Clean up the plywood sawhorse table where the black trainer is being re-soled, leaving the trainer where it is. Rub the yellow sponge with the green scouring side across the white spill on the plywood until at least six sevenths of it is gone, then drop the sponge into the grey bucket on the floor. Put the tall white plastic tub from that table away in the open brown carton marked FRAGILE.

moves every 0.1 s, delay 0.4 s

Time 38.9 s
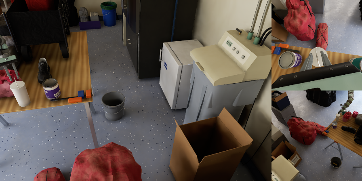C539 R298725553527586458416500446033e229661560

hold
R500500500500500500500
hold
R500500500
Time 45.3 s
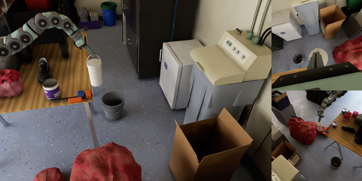C539 R443684560550586510519500402004e362635530

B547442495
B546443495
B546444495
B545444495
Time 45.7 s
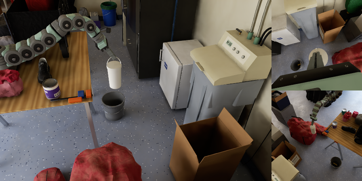C539 R477684554550586509518500402004e396635525

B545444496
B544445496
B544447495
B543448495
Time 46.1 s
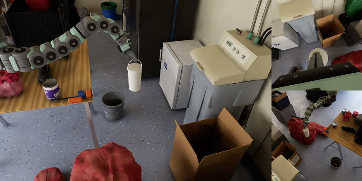C539 R506684548550586508517500401004e421635520

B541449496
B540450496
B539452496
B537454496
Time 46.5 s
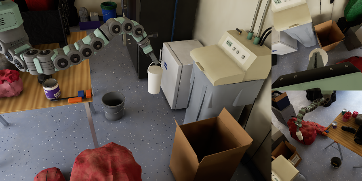C539 R538684541550586508515500401004e452635515

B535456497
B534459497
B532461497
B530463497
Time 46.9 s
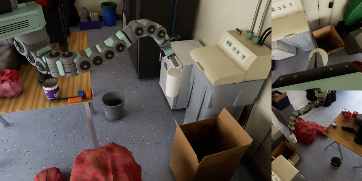C539 R570683533550586507514500401004e487635508

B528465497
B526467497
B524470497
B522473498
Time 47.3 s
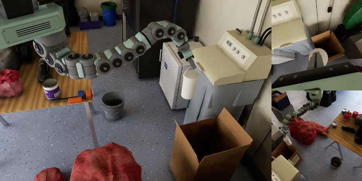C539 R594684528550586506513500401004e510635503

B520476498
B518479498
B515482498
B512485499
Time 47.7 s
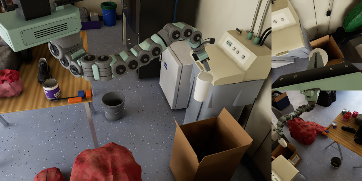C539 R610684523550586506512500401004e524635500

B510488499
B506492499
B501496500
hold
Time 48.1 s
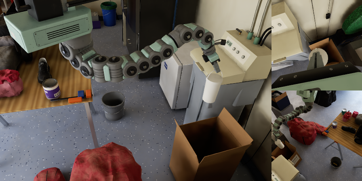C539 R624684520550586506512500401004e538635496

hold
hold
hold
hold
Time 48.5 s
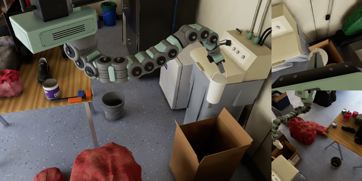C539 R627684518550586506511500401004e540635496

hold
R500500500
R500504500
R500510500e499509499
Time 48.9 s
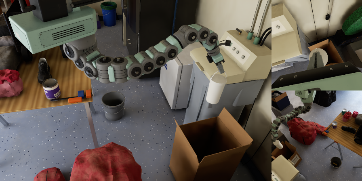C539 R627684518550586506511500401004e540635496

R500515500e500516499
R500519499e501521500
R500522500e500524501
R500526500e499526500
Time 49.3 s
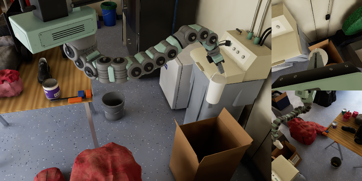C539 R627685519551586506511500401004e540637495

R500520500e499519500
R500518500e500518499
R501520500e500521500
R500523500e500523500
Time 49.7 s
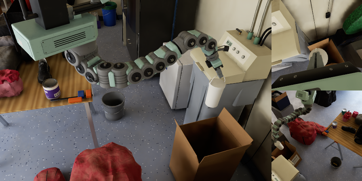C539 R627694519550586506511500401004e540647496

R500521500e500523500
R500522500e499523500
R500523500e499523500
R500522499e500523500
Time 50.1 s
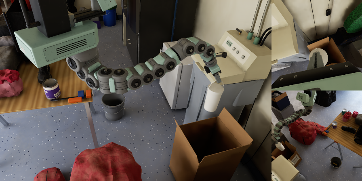C539 R627704519550586506511500401004e540656495

Re500513500
R501508501e500509500
R501516501e500517500
R499522500e499523500
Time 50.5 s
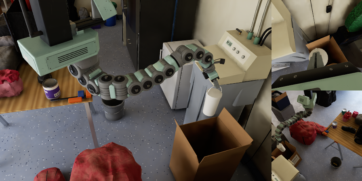C539 R627714519550586506511500401004e540666496

R499523500e499523499
R501521500e500522500
R501522500e500523500
R500521500e500523500
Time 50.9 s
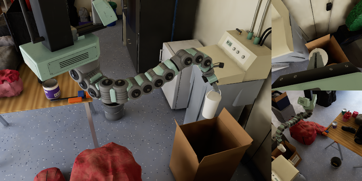C539 R627721519550586506511500401004e540673495

R500522500e500523500
R500520500e501524500
Re499512500
R501508501e500508499
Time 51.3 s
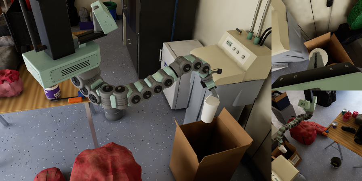C539 R627731519550586506511500401004e540682495

R501509499
R500506500e500509500
hold
hold
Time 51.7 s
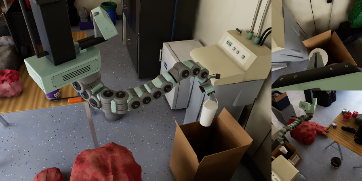C539 R627738519550586506511500401004e540689496

hold
hold
hold
R501506502
